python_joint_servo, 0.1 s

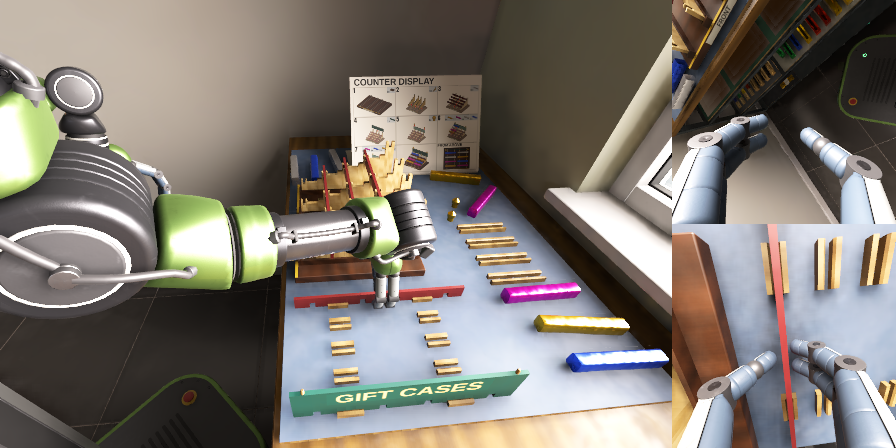R joints 23 5 71 37 -65 100, 486 -336 30, -4 -5 -100, -71 -71 7, 15, tips 0 -17 145, 12 15 147, -12 16 147. L joints -15 -28 119 10 -104 15, 303 141 135, 42 -11 -90, -91 -2 -42, 36, tips 0 27 146, 12 -26 147, -12 -26 147. Torso joints 844. Base. Camera 137 -508 523, 60 49 -64, 64 -77 1
right.servo_j([0.395, 0.092, 1.241, 0.639, -1.143, 1.742])
right.gripper.move(0.015)
right.move_thumb(0.000, -0.017, 0.145)
right.move_index(0.012, 0.015, 0.147)
right.move_middle(-0.012, 0.016, 0.147)
left.servo_j([-0.270, -0.490, 2.081, 0.172, -1.817, 0.254])
left.gripper.move(0.036)
left.move_thumb(0.000, 0.027, 0.146)
left.move_index(0.012, -0.026, 0.147)
left.move_middle(-0.012, -0.026, 0.147)
torso.move(0.844)
base.move(0.000, 0.000, 0.000)

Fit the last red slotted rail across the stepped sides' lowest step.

right.gripper.move(0.005)
right.move_thumb(0.000, -0.013, 0.145)
right.move_index(0.012, 0.010, 0.147)
right.move_middle(-0.012, 0.010, 0.147)
left.servo_j([-0.269, -0.489, 2.080, 0.172, -1.818, 0.253])
